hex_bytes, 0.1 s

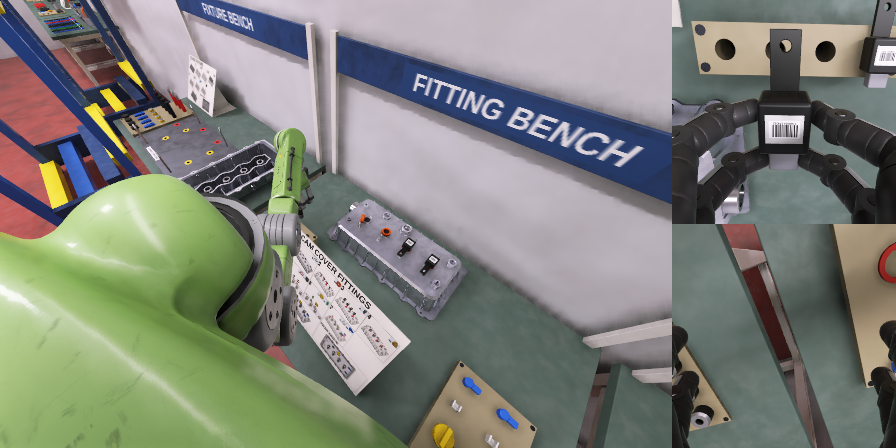R 461 642 -287, 0 100 0, -45 1 89, 126, tips 18 -74 147, 18 74 147, -18 74 147, -18 -74 147. L -137 638 589, 0 100 0, -70 -1 71, 27, tips 18 22 146, 18 -22 146, -18 -16 144, -18 16 144. Base. Head 38 53. Camera 810, 0 80 60, 100 0 0

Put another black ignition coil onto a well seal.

7FE7FC8028008008000008008008008008008008008008008008008007547087CD800800800E5D800800800800800800800800800800800800800800800800800
